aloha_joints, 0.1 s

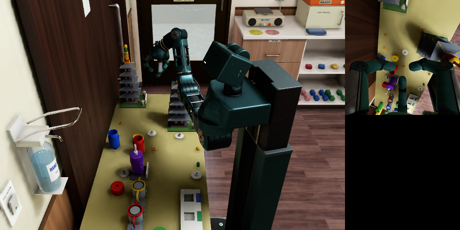R joints 89 81 69 45 -109 155, 194 -561 1060, 19 -9 -98, -83 51 -21, 32, tips 0 -25 136, 21 12 137, -21 12 137. Torso joints 445. Base. Camera 431 860 1808, -18 -80 -57, -97 23 -1
[1.549, 1.416, 1.207, 0.790, -1.901, 2.707, 0.22, 0.000, -0.025, 0.136, 0.021, 0.012, 0.137, -0.021, 0.012, 0.137, 0.445, 0.000, 0.000, 0.000]

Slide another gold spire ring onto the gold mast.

[1.478, 1.321, 1.247, 0.770, -1.875, 2.666, 0.22, 0.000, -0.025, 0.136, 0.021, 0.012, 0.137, -0.021, 0.012, 0.137, 0.445, 0.000, 0.000, 0.000]
